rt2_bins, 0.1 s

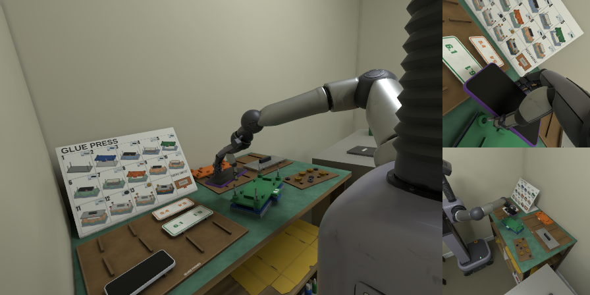R 532 -176 121, -1 9 -100, 98 21 1, 67, tips 12 -1 105, 17 78 106, 3 78 106, -10 78 102. Base. Camera 47 205 366, 77 -59 -24, -63 -77 -10

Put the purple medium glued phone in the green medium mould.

0 122 111 126 126 127 131 92 128 128 128 128 128 128 128 128 128 128 128 128 128 128 128
